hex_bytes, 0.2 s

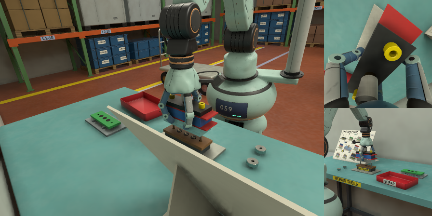R 40 263 480, 0 100 0, -73 0 -68, 54, tips 0 -43 147, 26 17 146, -26 17 145. Base. Camera 357, -3 42 91, 100 7 0

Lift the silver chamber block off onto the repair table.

7FE80067C800800800B98800800800800800800800800800800800800
